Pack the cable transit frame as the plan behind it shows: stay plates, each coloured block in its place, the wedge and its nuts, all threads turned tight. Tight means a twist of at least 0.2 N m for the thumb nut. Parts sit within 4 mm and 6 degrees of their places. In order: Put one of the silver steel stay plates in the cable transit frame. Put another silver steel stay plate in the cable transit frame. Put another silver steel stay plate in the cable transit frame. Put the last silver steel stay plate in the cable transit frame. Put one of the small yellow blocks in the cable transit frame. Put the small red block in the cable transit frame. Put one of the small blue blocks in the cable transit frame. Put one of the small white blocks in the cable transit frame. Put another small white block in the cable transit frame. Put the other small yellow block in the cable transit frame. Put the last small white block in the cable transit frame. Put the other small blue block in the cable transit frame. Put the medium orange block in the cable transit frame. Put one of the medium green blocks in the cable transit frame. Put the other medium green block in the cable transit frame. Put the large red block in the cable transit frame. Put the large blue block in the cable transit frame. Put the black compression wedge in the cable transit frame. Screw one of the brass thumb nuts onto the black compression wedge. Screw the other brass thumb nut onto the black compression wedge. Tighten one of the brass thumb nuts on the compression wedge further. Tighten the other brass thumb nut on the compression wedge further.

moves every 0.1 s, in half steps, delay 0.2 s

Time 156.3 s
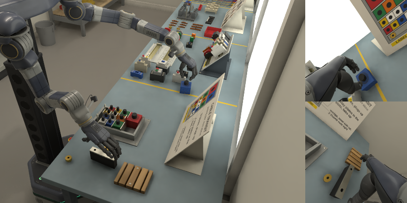C539 R457715436496600492590500457096t515464606i521630607m504630608r488631605l469624585e389703496 L562714571500600499406500533032t515476624i523430626m507430625r490459566l478461559e472655624

hold
L495514496t500496500i500505500m500505500
L496528494503500499500t500495500i500506500
L495532496i500506500m500505500
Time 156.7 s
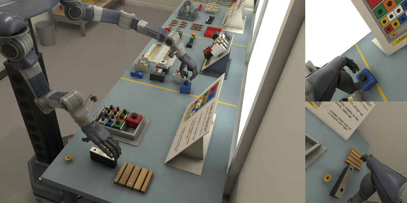C539 R457715436496600492590500457096t515464606i521630607m504630608r488631605l469624585e389703496 L562716571500600500405500533030t515476624i523431626m507431625r490459566l478461559e472655623

L496528499t500496500i500506500m500505500
L497516501t500496500i500501500m500503500
Lt500497499i500503499m500501499
Lt501492498i499504498m499503498r500500498l501500498
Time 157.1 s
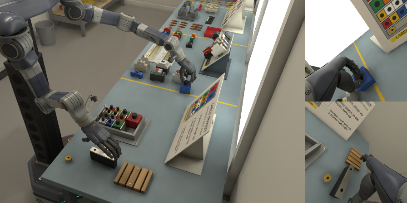C539 R457715435496600492590500457096t515464606i521630607m504630608r488631605l469624585e389703496 L562721570500600501406500533021t515472625i524436626m507436626r490459566l478461559e471658622

Lt501488496i499507497m499505497r500500497
L496494499i499507498l501500497
L496474499t501488496i499507498m500506498r500500497
L498448499t501488497r500500497l500500498
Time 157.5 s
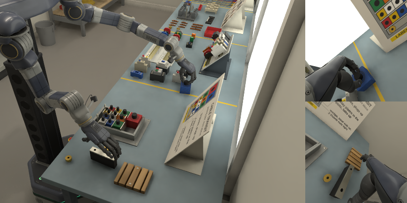C539 R457715436496600492590500457096t515464606i521630607m504630608r488631605l469624585e389703496 L561722570500600501406500533019t515470624i524436625m506436625r490459563l479461557e471658622

L495418496l500500498e510460514
L486402486r499500497l500500498e509454516
L470410466e507460511
L454430445500502500500r500499497l500499498e508470503
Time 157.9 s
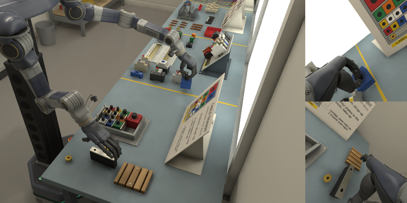C539 R457715436496600492590500457096t515464606i521630607m504630608r488631605l469624585e389703496 L560707569501600501406500533019t515470624i524436625m506436625r490460560l479461555e472651625

L441460429500504500500e508482495
L433484422499504502500e506496489
L430496419499504502500r499499499l500499498e509502480
L430498419502504501500e512502473
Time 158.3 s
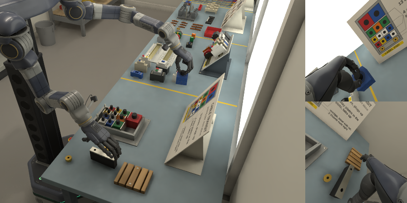C539 R457715436496600492590500457096t515464606i521630607m504630608r488631605l469624585e389703496 L549697555500600500406500535019t515470624i524436625m506436625r490459557l479460553e473647626

L430498419502504501500e514502467
L430498419500504500500r500499499e516500463
L430498419500504500500e515502459
L430496419500504500500e515502452
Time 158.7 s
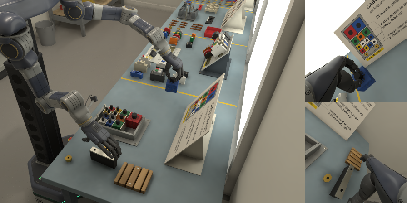C539 R457715436496600492590500457096t515464606i521630607m504630608r488631605l469624585e389703496 L534697537500600501407500537019t515470624i524436625m506436625r490458556l478459551e476647619

L430498419500504500500e515502446
L431498420500504500500e515502442
L431498420500504500500e513502436
L431498421500504500500e510500431
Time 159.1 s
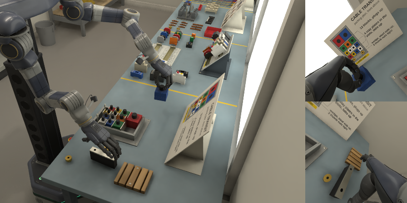C539 R457715435496600492590500457096t515464606i521630607m504630608r488631605l469624585e389703496 L517697517501600501409500540019t515470624i524436625m506436625r490457556l478459551e479648608

L429498421500506500500e507500428
L429498421e503500427
L431496420500504500500e499498421
L433496420500504500500e494498417
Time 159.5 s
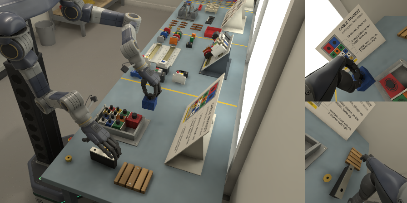C539 R457715435496600492590500457096t515464606i521630607m504630608r488631605l469624585e389703496 L504698502501600501410500543019t515470624i524436625m506436625r490457556l478459551e481648592

L431498421500504500500e489498415
L434500425e483498417
L450510445498502499500e483504441
L471520468e487510465
